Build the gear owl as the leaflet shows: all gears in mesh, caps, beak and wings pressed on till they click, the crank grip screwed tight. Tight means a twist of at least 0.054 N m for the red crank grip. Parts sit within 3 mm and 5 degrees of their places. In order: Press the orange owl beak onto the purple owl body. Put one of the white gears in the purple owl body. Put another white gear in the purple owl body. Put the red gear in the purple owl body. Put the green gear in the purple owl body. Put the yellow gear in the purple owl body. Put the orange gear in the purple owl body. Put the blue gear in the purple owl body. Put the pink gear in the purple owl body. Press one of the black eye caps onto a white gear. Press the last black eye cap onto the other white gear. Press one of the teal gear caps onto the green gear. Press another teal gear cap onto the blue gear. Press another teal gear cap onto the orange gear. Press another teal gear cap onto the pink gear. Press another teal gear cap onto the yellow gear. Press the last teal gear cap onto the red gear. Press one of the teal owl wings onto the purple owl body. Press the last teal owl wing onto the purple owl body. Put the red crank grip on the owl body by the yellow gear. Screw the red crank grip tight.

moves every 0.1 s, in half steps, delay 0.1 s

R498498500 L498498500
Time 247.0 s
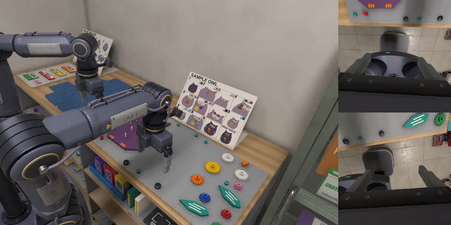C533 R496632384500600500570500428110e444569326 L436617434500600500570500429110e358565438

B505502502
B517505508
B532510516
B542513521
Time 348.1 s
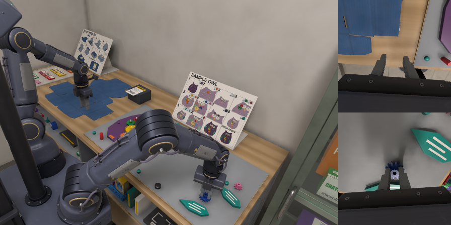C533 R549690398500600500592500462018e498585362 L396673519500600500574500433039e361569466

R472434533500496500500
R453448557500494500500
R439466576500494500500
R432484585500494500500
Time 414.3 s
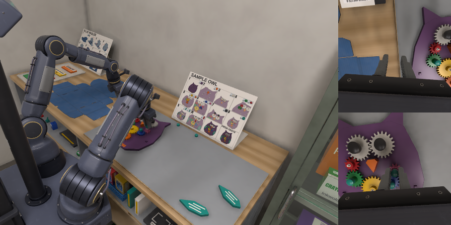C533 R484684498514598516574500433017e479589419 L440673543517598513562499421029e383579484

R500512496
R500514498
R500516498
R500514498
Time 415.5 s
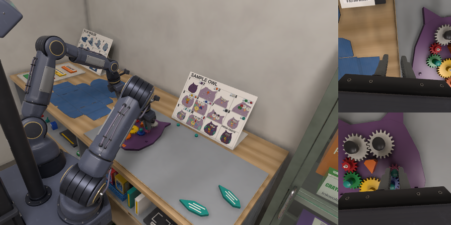C533 R484686498514598516574500433017e480591420 L440673543517598513562499421029e383579484

hold
hold
R498494498500500500510
R500494496500500500508
hold
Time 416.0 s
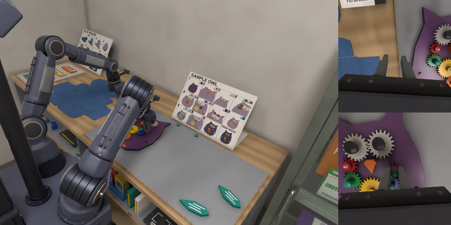C533 R484686498514598515574500433017e479591420 L440673543517598513562499421029e383579484

R498496496
R498498498
R498486498
R504470498500500500504
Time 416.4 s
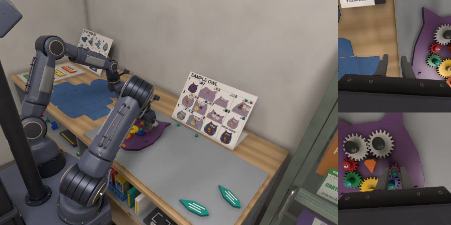C533 R484685498514598515574500433025e479590420 L440673543517598513562499421029e383579484

R528464499
R561468499
R591482498
R605492498502500500500
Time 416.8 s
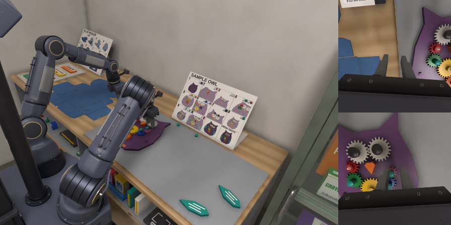C533 R489679498514598515574500433029e481589417 L440673543517598513562499421029e383579484

R613498498
R613498498
R611498498
R611500500
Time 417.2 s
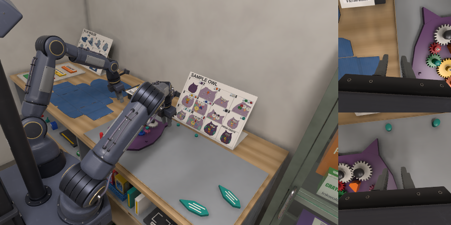C533 R512679498513598516574501433029e490595416 L440673543517598513562499421029e383579484

R615500499
R611502498
R609512498
R599526501
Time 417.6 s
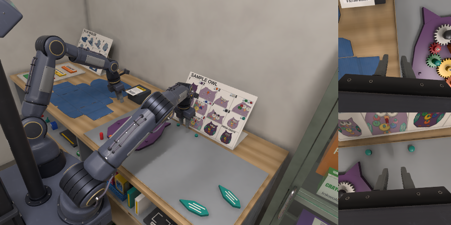C533 R536679498513598516574501433029e497605418 L440673543517598513562499421029e383579484

R570540500
R536546500
R512534499
R502516498
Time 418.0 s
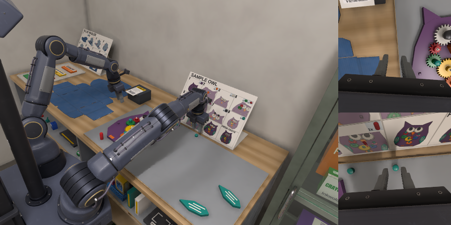C533 R551686499513598516574501433029e502618423 L440673543517598513562500421029e383579484

hold
R498500498
hold
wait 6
R498514498
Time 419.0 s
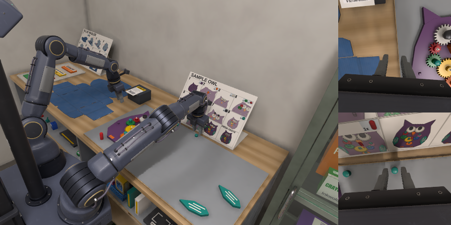C533 R551689499514598516574501433029e502619423 L440673543517598513562499421029e383579484

R498530500500500498500
R498532498
R498520498
R498508498
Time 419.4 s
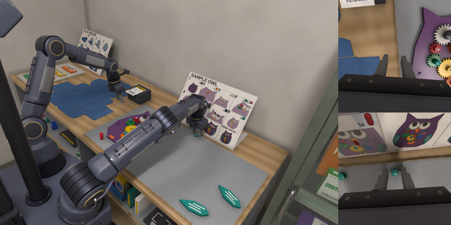C533 R551694499514598516574500433029e503621423 L440673543517598513562499421029e383579484

hold
hold
R498498498500500500471
hold
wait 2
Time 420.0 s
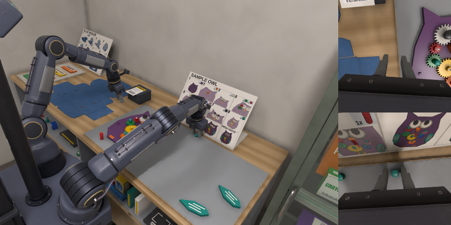C533 R551695499514598516574500433029e503621424 L440673543517598513562499421029e383579484

hold
hold
R498496498
R498486498
R498470498
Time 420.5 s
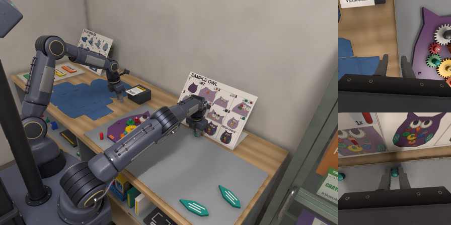C533 R551695499514598516574500433017e503621424 L440673543517598513562499421029e383579484

R490450497
R474436497e493466487
R442436498
R414450498
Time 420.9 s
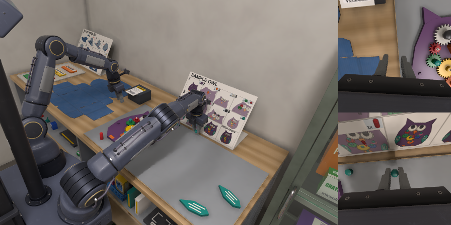C533 R549686499515598516574500433017e502616422 L440673543517598513562499421029e383579484

R391468500
R387486500
R385496499
R383498499
